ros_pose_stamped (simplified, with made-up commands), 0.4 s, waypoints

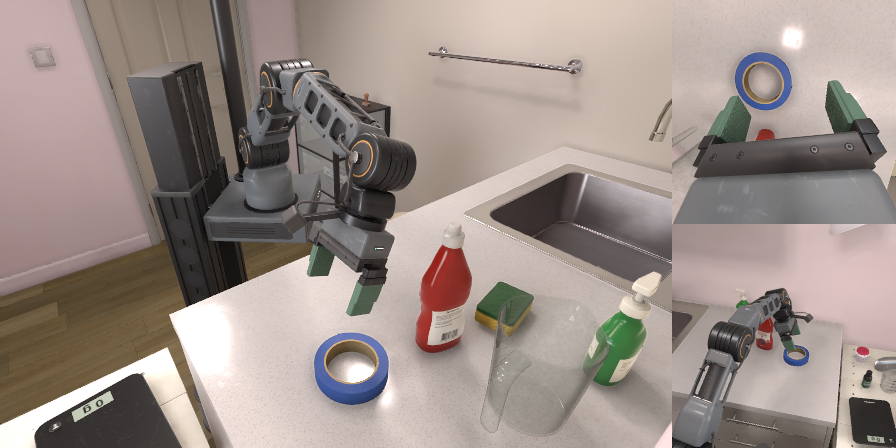R 312 -542 132, -30 -25 -92, -64 76 1, 94. Camera 363 -975 498, -10 85 -51, 99 10 -3
pose: {position: {x: 0.3124, y: -0.5416, z: 0.1317}, orientation: {x: 0.337, y: -0.921, z: 0.065, w: 0.186}}
gripper: {position: 0.0939}

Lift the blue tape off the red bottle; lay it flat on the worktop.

pose: {position: {x: 0.3149, y: -0.5401, z: 0.1405}, orientation: {x: 0.337, y: -0.921, z: 0.064, w: 0.186}}
